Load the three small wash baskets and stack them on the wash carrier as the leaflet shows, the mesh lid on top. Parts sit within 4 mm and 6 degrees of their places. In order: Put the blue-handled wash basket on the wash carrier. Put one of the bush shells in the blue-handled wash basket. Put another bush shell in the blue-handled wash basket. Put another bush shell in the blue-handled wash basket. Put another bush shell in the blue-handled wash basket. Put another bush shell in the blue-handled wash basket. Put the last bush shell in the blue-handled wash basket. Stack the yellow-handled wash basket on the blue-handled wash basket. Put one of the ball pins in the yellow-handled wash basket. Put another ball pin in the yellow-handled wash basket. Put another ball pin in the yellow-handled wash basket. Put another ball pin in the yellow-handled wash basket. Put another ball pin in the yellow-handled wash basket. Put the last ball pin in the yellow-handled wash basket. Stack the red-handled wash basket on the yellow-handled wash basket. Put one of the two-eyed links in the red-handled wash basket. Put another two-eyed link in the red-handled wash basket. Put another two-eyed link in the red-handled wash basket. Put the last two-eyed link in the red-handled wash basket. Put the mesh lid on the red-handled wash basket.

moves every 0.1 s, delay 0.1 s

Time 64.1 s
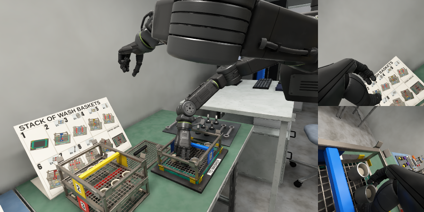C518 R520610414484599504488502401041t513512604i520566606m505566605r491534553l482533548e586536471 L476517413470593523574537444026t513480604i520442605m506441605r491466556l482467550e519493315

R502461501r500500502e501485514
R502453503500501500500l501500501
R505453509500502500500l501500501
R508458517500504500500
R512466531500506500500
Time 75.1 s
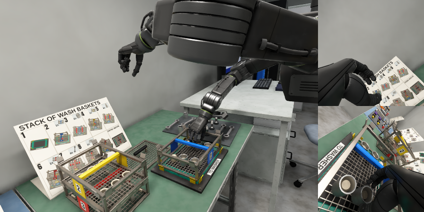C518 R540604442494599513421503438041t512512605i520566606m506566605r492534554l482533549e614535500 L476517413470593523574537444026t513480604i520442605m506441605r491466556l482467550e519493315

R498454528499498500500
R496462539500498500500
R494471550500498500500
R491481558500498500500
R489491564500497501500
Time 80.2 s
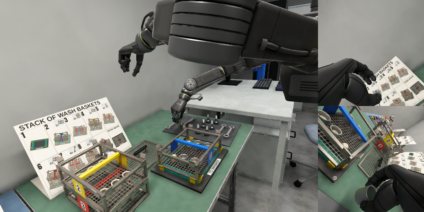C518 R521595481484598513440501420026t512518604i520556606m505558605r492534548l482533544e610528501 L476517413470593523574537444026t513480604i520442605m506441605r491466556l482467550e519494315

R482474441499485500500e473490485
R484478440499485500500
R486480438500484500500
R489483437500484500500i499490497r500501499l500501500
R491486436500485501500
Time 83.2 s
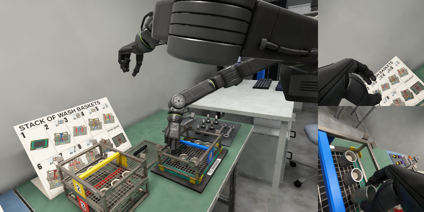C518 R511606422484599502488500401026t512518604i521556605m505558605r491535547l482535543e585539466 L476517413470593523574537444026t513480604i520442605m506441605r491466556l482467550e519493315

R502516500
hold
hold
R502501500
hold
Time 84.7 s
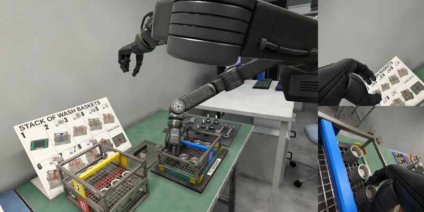C518 R511611422484599502488500401035t512514605i521561606m506563605r491535548l482535543e585542464 L476517413470593523574537444026t513480604i520442605m506441605r491466556l482467550e519493315

Ri499505500r500497504l501498505
Rr500499505l500500503
R502492500l500500503
R502481500r500501503
R502466502500502501500r500500502
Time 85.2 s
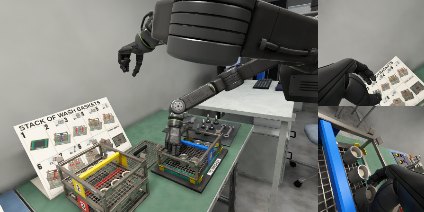C518 R511609422484599502488500401041t512512605i520566606m506566605r492534553l482533548e585541464 L476517413470593523574537444026t513480604i520442605m506441605r491466556l482467550e519493315

R503454505500506502500l501500501e504476532
R505448512501510503500r500500501
R509449520501513503500
R512456531501515503500
R515464542501517503500
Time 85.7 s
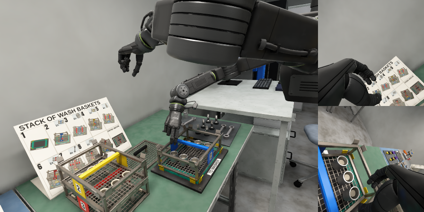C518 R512591426481598506477501403041t513512605i520566606m506566605r492534555l482533549e588532477 L476517413470593523574537444026t513480604i520442605m506441605r491466556l482467550e519493315

R516473551501520504500
R518481558501521505500e535481541
R519489560501522505500
R519495560502522505500
R519501559502523504500
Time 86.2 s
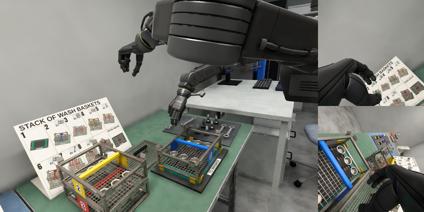C518 R519581451477596514447500415041t513512605i520566606m506566605r492534555l482533549e604522499 L476517413470593523574537444026t513480604i520442605m506441605r491466556l482467550e519493315

R518504557502523504500
R518507556502523504500
R517509555502523504500
R516510555502523504500
R516511554502524503500
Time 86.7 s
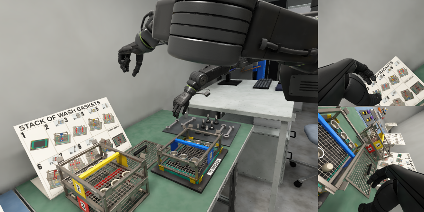C518 R525584473478595523424498435041t513512605i520566606m506566605r492534555l482533549e616523506 L476517413470593523574537444026t513480604i520442605m506441605r491466556l482467550e519493315

R515512554502524502500e524508506
R515513554502524502500e520509504
R514513555502523502500e518508503
R514514555502523501500
R515515556502524501500
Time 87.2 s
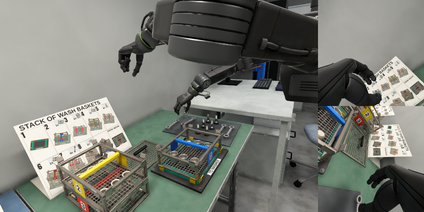C518 R531590499485593533405496468041t513512605i520566606m506566605r492534555l482533549e628527509 L476517413470593523574537444026t513480604i520442605m506441605r491466556l482467550e519493315

R515515558502524500500
R515515560503524500500
R515515562503523499500
R515516563502523499500
R515516564502522499500
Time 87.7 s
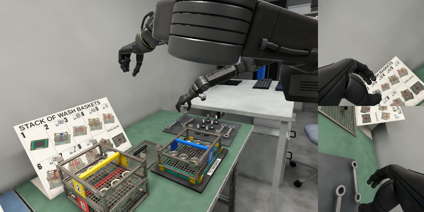C518 R536596521497593538400497498041t513512605i520566606m506566605r492534555l482533549e631530508 L476517413470593523574537444026t513480604i520442605m506441605r491466556l482467550e519493315

R515517563502521498500e487504495
R515516560502518498500
R513514552502515498500
R511510542502511499500
R507507528502507500500
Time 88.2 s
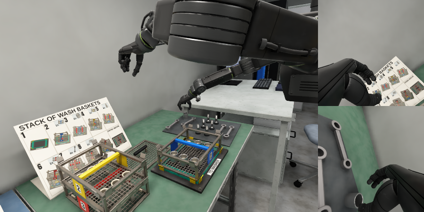C518 R541603547510592538403500525041t513512605i520566606m506566605r492534555l482533549e627533507 L476517413470593523574537444026t513480604i520442605m506441605r491466556l482467550e519493315

R504503515501504500500
hold
hold
hold
hold
hold
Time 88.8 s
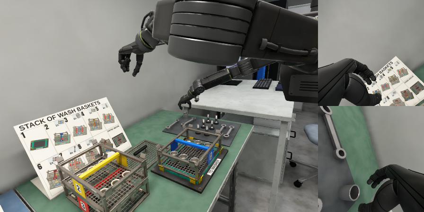C518 R542604552512591539404500529041t513512605i520566606m506566605r492534555l482533549e624534505 L476517413470593523574537444026t513480604i520442605m506441605r491466556l482467550e519493315

R501499498
hold
R501499498
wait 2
R500507497t500498500i500502500m500503500
R500515495
R500521495m500502500
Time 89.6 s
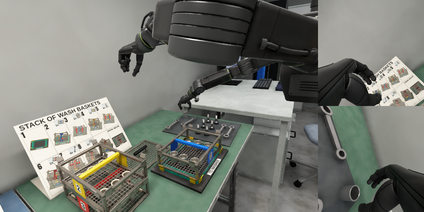C518 R542605552512591539404500529042t513512605i520566606m506567605r492534555l482533549e624534505 L476517413470593523574537444026t513480604i520442605m506441605r491466556l482467550e519493315

R501523497
R501522498
R501520499
R502513499
R501506499
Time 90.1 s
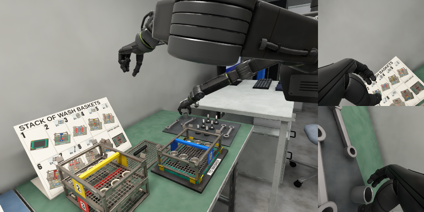C518 R542614551512592539404500529045t512510605i520568606m506569605r492534555l482533549e620539501 L476517413470593523574537444026t513480604i520442605m506441605r491466556l482467550e519493315

hold
hold
hold
Rt500505500i500495500m500495500
hold
Rt500505500i500494500m500495500
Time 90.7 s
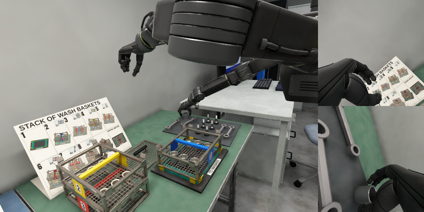C518 R542616551512591539404500529044t512511605i520567606m506568605r492534555l482533549e619540500 L476517413470593523574537444026t513480604i520442605m506441605r491466556l482467550e519493315

Rt500504500i500493500m500495500
Rt500504500i500494500m500495500
Rt500504500i500493500m500495500
Rt500505500m500495500
Rt500500499i500498499m500497500
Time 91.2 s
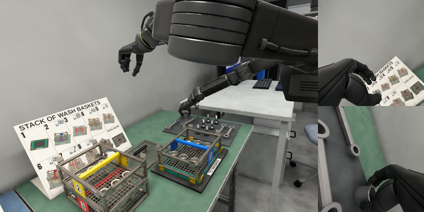C518 R542616551512591539404500529029t512517605i520558606m506559605r492534555l482533549e619540500 L476517413470593523574537444026t513480604i520442605m506441605r491466556l482467550e519493315

Rt501507499i499496499m500498499
Rt501513497i499493498m500496498r500500498l500500498
Rt502518496i499492498m499494498
Rr500500497
R501494496500499500500i499491498m500493498l501500498
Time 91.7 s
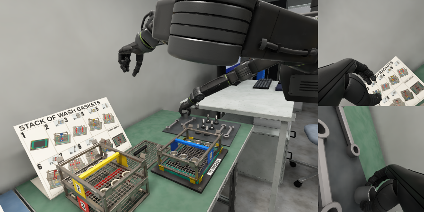C518 R542616551512591539404500529027t513518604i520557606m505558605r492534554l482533548e619540500 L476517413470593523574537444026t513480604i520442605m506441605r491466556l482467550e519493315

R501486491500498499500r500500498
R499477480500496499500r500500498l501500498
R497470467500494499500
R495468454499492499500r500500498l500500498e519484514
R493467445499491499500
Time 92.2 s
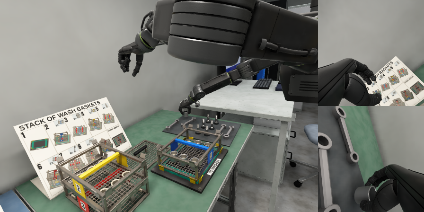C518 R541609544511591540403501525026t513518604i521556606m506558605r492534551l483533546e626536505 L476517413470593523574537444026t513480604i520442605m506441605r491466556l482467550e519494315

R492470440498489499500r500500498l500500498
R491471437498488499500
R491473436498487499500
R492474436498487499500r500501499l500501499
R492475435498487499500e494492501
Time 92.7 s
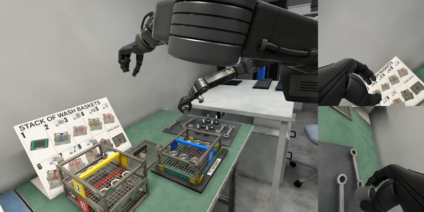C518 R538597519505592540400502509026t513518604i521556606m506558605r492534549l482533543e630532508 L476517413470593523574537444026t513480604i520442605m506441605r491466556l482467550e519494315

R492476434498486499500
R493477434499486500500
R494478434499485500500r500501499l500501500
R495479433499486501500
R495481432500486501500
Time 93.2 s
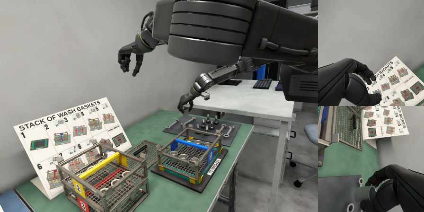C518 R535587492498592539401502489026t513518604i521556606m506558605r492535547l482535543e626530507 L476517413470593523574537444026t513480604i520442605m506441605r491466556l482467550e519493315

R496485432500487501500e476501491
R495489432500487501500
R496495434500488501500
R496501438500489501500
R497510447500491501500
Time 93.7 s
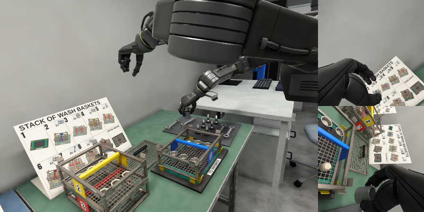C518 R532582464489592538404501471026t513518604i521556606m506558605r492535547l482535543e615533502 L476517413470593523574537444026t513480604i520442605m506441605r491466556l482467550e519493315

R498519458500493501500
R499528471500494501500
R500536483e495519487
R501539492500497501500e499517490
R502536497
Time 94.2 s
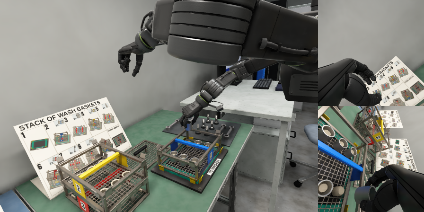C518 R531592449485592537407500462026t513518604i521556606m506558605r492535547l482535543e611540495 L476517413470593523574537444026t513480604i520442605m506441605r491466556l482467550e519493315

R502527499
R502515499
hold
hold
hold
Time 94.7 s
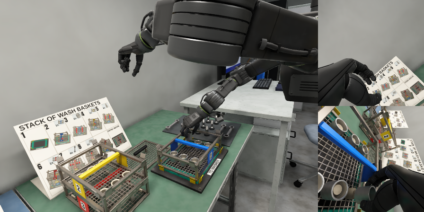C518 R531601448484591537408500461026t513518604i521556606m506558605r492535547l482535543e612544494 L476517413470593523574537444026t513480604i520442605m506441605r491466556l482467550e519493315

hold
hold
R501499501
R501499502
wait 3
R502501498501500502500t503516496i498491497r499501500
R503504496501500504500
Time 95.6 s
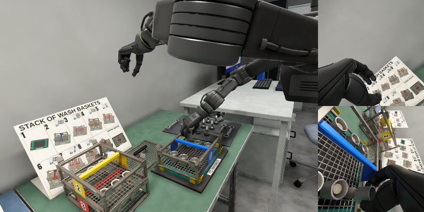C518 R531601449484591537408500461026t513518604i521556606m506558605r492535547l482535543e612544494 L476517413470593523574537444026t513480604i520442605m506441605r491466556l482467550e519493315

R503510496501500504500
R502514498
R502517499
R501518500
R502516499
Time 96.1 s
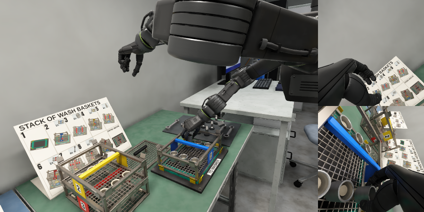C518 R531605448481590538408497461026t514518604i520556605m506558605r491536547l482535543e613547492 L476517413470593523574537444026t513480604i520442605m506441605r491466556l482467550e519493315

R501513500
hold
hold
R502500500
hold
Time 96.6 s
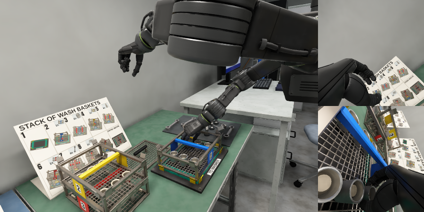C518 R531610448481590538408497461026t514518604i520557605m506558605r491536547l482535543e614549490 L476517413470593523574537444026t513480604i520442605m506441605r491466556l482467550e519493315

Rt501516497m499493497
hold
Rt500508499i499495499m500496499
Rt501500500i500501500m501500500
Rt501499499m501501500
Rt501499500i500502500m500502500
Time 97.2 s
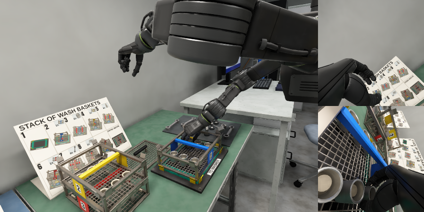C518 R532610448481590538408497461028t513517605i520558606m506559605r491536547l482535543e614550490 L476517413470593523574537444026t513480604i520442605m506441605r491466556l482467550e519493315

Rt500498500i500502500m500502500
Rt500497500i500503500m500502500
Rt500495500i500507500m500506500r500500501l500498502
Rt500497500r501497503l500499502
Rt499498500r500498505l501498505
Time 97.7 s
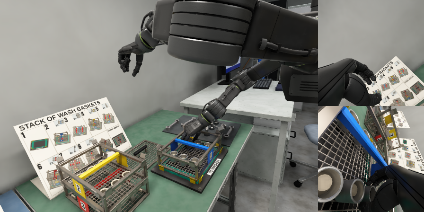C518 R532611448481590538408497461038t513513604i520563606m506564605r491536548l482534544e614550490 L476517413470593523574537444026t513480604i520442605m506441605r491466556l482467550e519493315

Rr500499503l500499503
R501494500r500500502
R502484501r500500502l500500501
R503470503501500501500l501500501e499485511
R506458507e501478517
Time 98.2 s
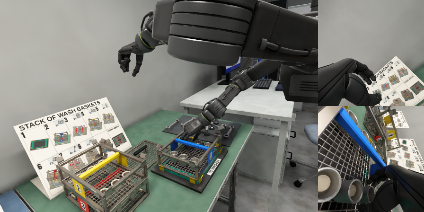C518 R532608448481590538408497461041t513512604i520566606m506567605r492534553l482533548e614548492 L476517413470593523574537444026t513480604i520442605m506441605r491466556l482467550e519493315

R508451513501500501500r500500502l500500501e505473521
R510451520l500500501e510471524
R510455529r500500502l500500502e516470525
R509462539e520469525
R508468545
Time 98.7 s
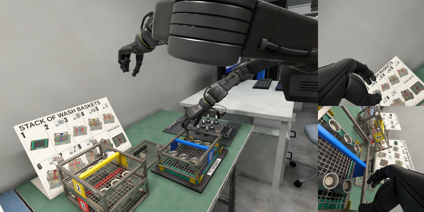C518 R534589455479590539408496461042t513512604i520566606m506567605r492534555l482533550e618536502 L476517413470593523574537444026t513480604i520442605m506441605r491466556l482467550e519493315

R508474548
R507478544499500499500
R506483537
R504488525
R503494513
